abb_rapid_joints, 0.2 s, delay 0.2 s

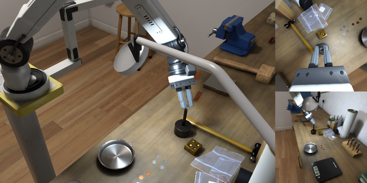R joints -50 40 103 -59 47 -55, 512 287 127, 55 -32 -77, -50 -87 0, 13. Camera 790 -283 669, -50 60 -63, 76 64 1
MoveAbsJ [-49.5,39.6,102.6,-59.0,47.4,-55.2], vmax, fine, tool0;
g_MoveTo 13.2;

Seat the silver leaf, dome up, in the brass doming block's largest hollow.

MoveAbsJ [-49.5,39.2,102.6,-58.8,47.6,-55.6], vmax, fine, tool0;
g_MoveTo 9.8;
